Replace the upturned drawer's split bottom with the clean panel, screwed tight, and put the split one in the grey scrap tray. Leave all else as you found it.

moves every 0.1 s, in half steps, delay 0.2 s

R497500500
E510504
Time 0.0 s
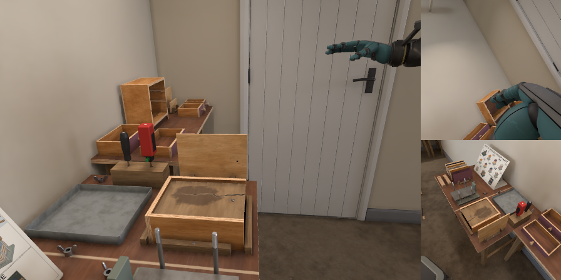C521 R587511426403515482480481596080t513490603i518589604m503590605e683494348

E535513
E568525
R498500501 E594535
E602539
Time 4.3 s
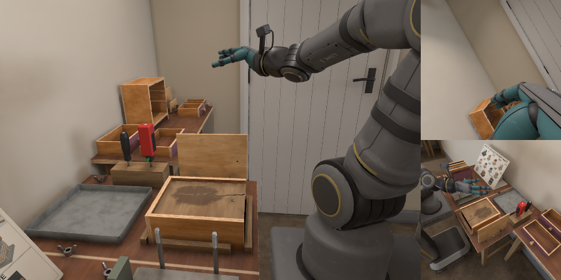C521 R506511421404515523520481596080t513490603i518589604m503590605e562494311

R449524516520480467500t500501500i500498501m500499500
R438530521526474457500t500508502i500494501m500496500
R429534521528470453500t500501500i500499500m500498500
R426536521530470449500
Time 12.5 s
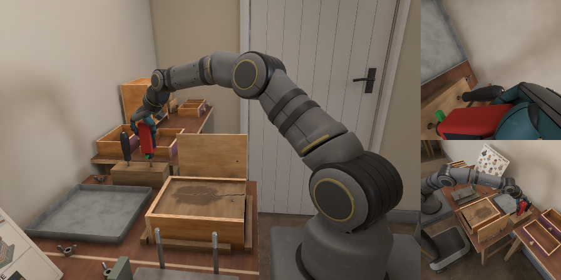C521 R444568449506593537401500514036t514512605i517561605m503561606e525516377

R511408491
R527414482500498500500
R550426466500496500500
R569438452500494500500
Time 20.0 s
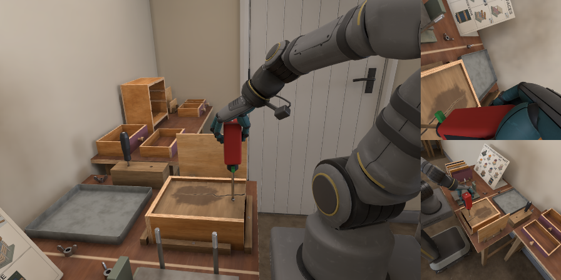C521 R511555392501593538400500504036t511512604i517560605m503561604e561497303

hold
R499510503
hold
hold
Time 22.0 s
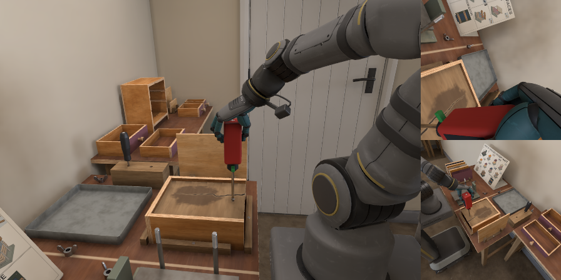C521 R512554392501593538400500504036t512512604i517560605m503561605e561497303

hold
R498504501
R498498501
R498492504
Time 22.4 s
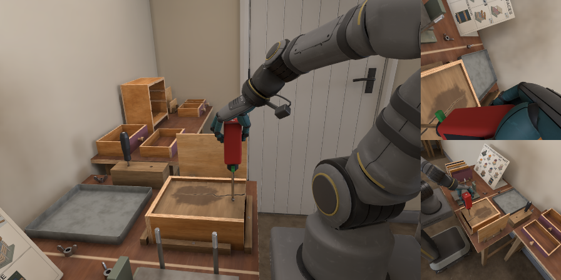C521 R512554392501593538400500504036t513512604i517560605m503561605e561497303

R498488504e490500499
R498488504e489500497
R498490501
Rt500524495
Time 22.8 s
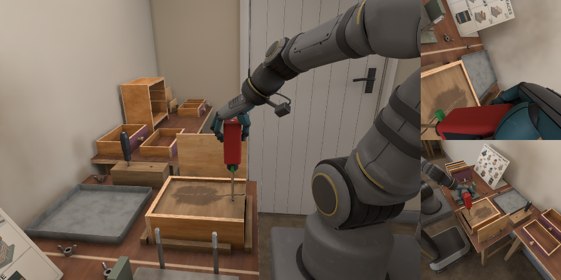C521 R512553392502593537400500504036t515512605i518561605m503561605e561497303

hold
hold
R498486501
R495470503t498524495
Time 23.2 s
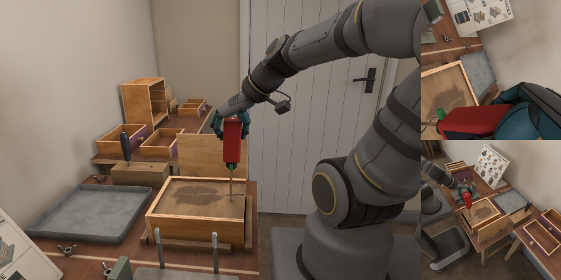C521 R511552392501593537400500504036t516512605i518561605m503561605e559497303

R481452516
R463440531500502500500
R440432552
R423428566500504500500
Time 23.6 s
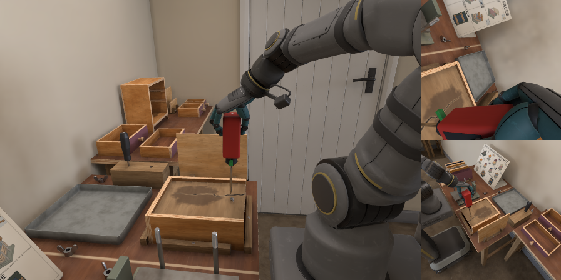C521 R511549393501593537400500504036t515512605i518561605m503561605e559497303

R413428573499504503500
R409430575499504503500
R411438574501504502500
R411448574501504502500
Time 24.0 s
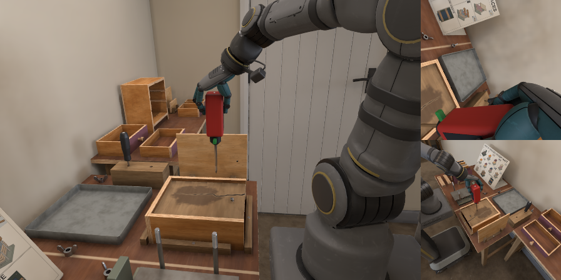C521 R500537402503593537400501506036t514512605i518561605m503561605e556492315

R411462574
R412476575502504503500
R412496575
R411512574501504502500
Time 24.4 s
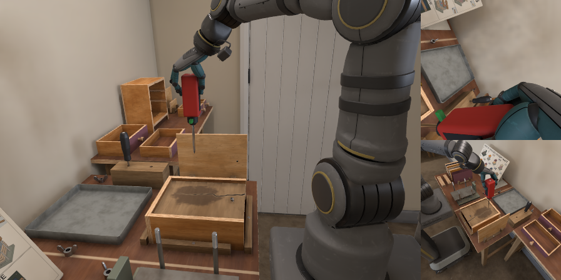C521 R485528415503593536400500508036t514512605i518561605m503561605e552490333

R411530574501504502500
R409544575
R410558572503504501500
R410568572503504501500t499524495m501492498
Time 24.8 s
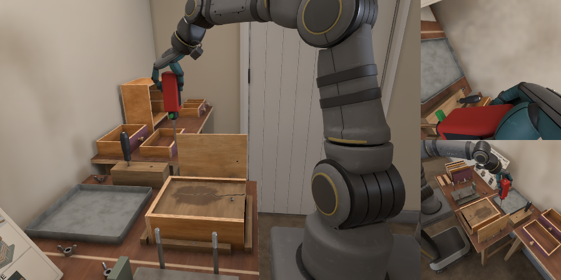C521 R470529427503593536401500510036t514512605i518561605m503561605e547493353

R412574571503504501500
R415574569
R426566560503502501500
R443552545
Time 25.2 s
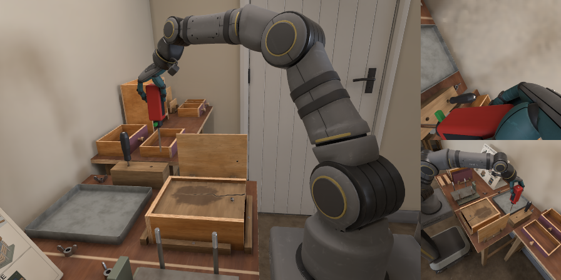C521 R455539440504593536401499513036t513512605i518561605m504561605e536503368

R465530528503502501500
hold
hold
hold
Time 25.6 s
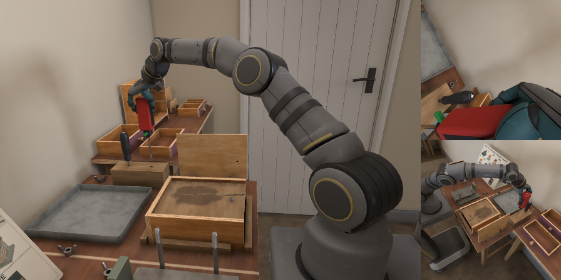C521 R445549448504593536401499514036t512512605i518561605m504561605e525516376

hold
Rt502524494
hold
R501498497
hold
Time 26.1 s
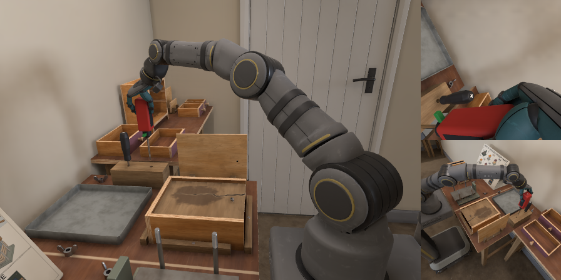C521 R444550449504593537401499514036t512512604i518561605m504561605e524517377

hold
R501496497
hold
hold
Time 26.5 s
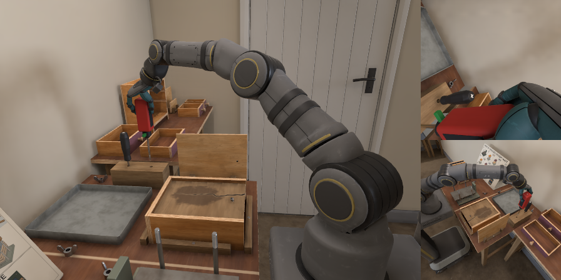C521 R444550449504593537401499514036t512512604i518561605m504561605e524517376

hold
R500508500
R500518500
R500526500
R500528500t502524495m500491497
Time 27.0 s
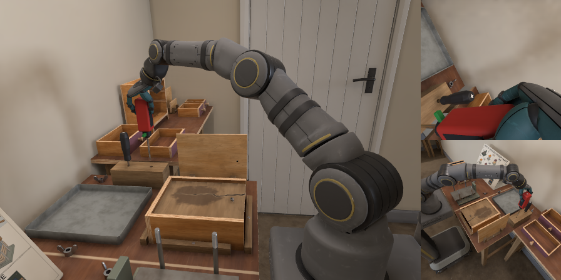C521 R444550449504593537401499514036t512512604i518561605m504561605e524516376

R500530500
R500528500
R500518500
R501508497
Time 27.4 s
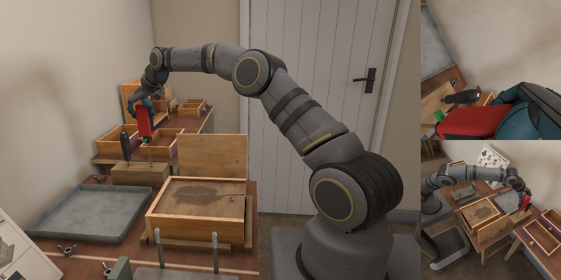C521 R444555449504593537401499514036t513512604i518561605m504561605e525516377

hold
hold
hold
R500514500500502500500e506502506
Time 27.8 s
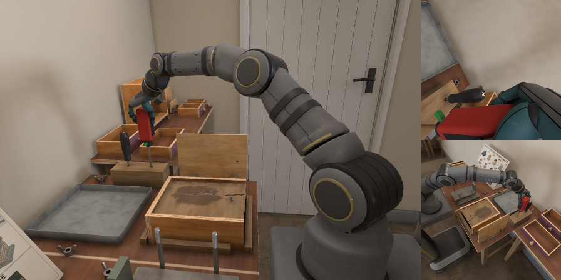C521 R444558449504593537401499514036t513512604i518561605m504561605e526516377

R499530498
R499552498500504500500
R499560498501506502500
R502558499
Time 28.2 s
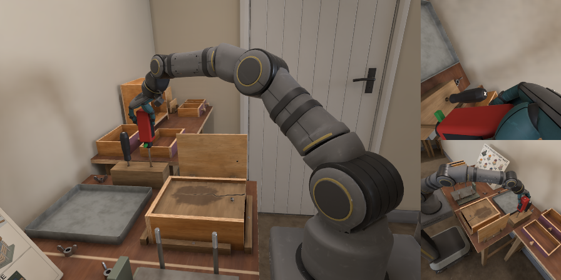C521 R444560449505593537401499515036t513512604i518561605m504561605e526516377

R501546497501504502500
R502526499
hold
hold
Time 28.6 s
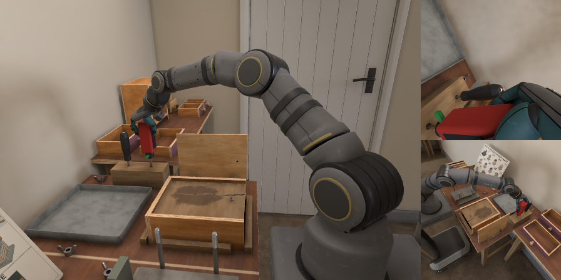C521 R444570449505593537402498517036t513512604i518561605m504561605e526516378

hold
R499498498t502518497i499489498m500493498
Rt500506499i500496499m500498499
Rt500499500i500501500m500501500
R500498500i500501500
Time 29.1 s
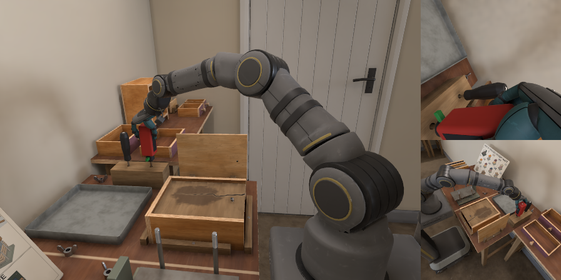C521 R444572449505593537402498518036t513512604i518561605m504561605e526516378

Rt500499500i500502500m500502500
Rt500498500i500502500m500503500
Rt500495500i500506500m500507500
Rt499491500i500511500m500511500
Ri500512500m500512500
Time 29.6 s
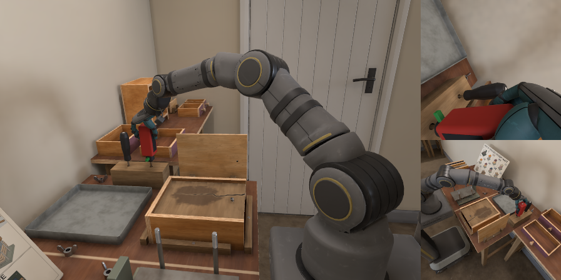C521 R444572449505593537402498518042t514509604i518564605m504564605e526516378

Rt499496500
Rt500499500
hold
Ri500501500
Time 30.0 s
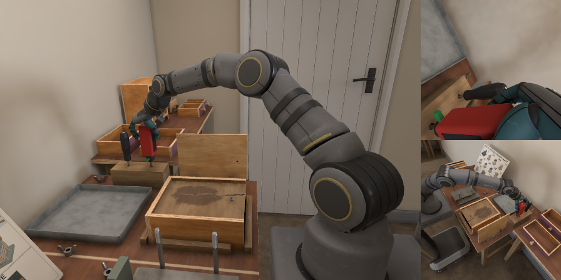C521 R444572449505593537402498518062t513501604i518576606m504576605e526516378

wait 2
R498498480
R494496462
R490488441
R489480434
R492462444
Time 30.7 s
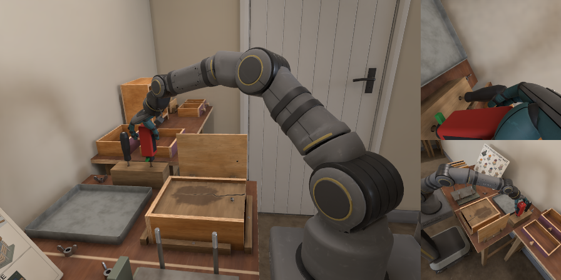C521 R444571446505593537402498518063t513501605i518577605m504577605e527515376

R494446462
R498442480
R498448492
R499466498
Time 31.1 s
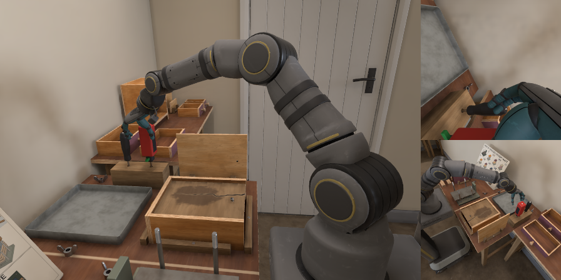C521 R443566437505593538402498518063t513501605i518577605m504578605e528508370

hold
hold
hold
hold
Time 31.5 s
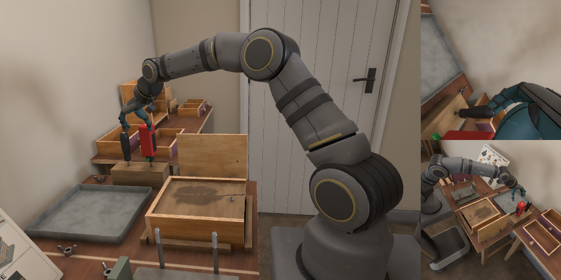C521 R442559436505593537402498518063t513501605i518577605m504578605e528507369

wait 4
Ri500501500m500499500
Rt500497500i499504500m499489497
Rt500493500i497508500m500470485
Rt500490499i496510499m501464469
Rt500491499i496507498m502472462
hold
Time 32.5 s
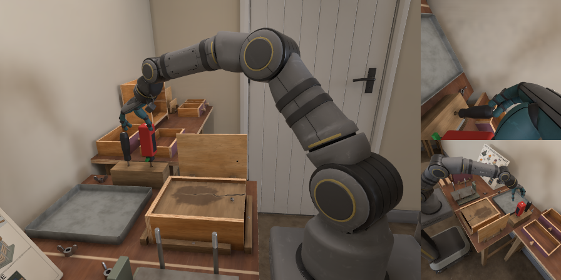C521 R442559436505593537402498518062t513498605i517582606m503564601e528507369

hold
Rm500499495
Rm500500498
hold
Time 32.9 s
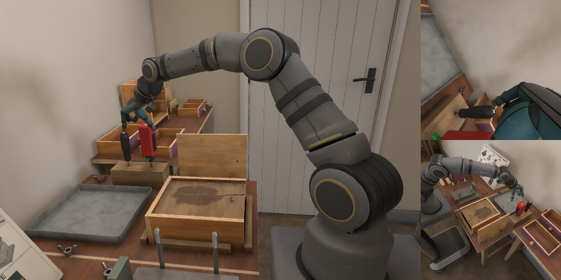C521 R442559436505593537402498518059t513490603i513586605m505536564e528507369

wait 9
R537470496t500508501i500496501
R577442492t500511498i500491497
R608416487t500514493i500488491
R611416483t500513487i500491489
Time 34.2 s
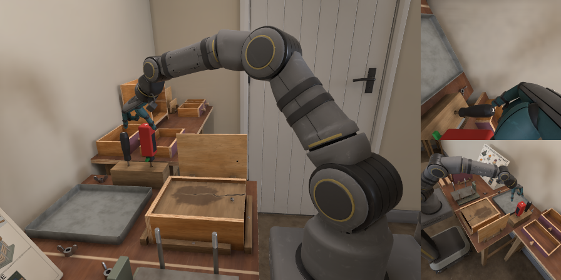C521 R445557436505593537402498518054t513493604i513584606m505536562e529506369

R579440488t500511489i500492488
Rt500511493i500490494
Rt501510497i501490497
Rt501510499i501491499
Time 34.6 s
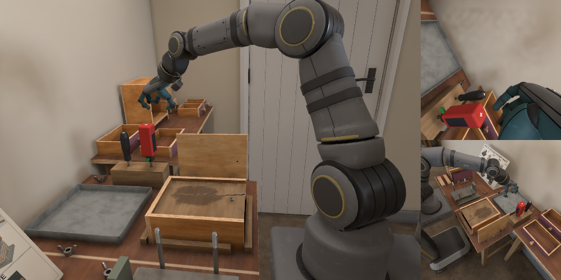C521 R462545433504592538402497518030t513510592i513569593m505536562e541497360

Rt501508499
Ri501495500
Rt499497500i500497499 B500503500
Rt499494500i500499500 B498514501
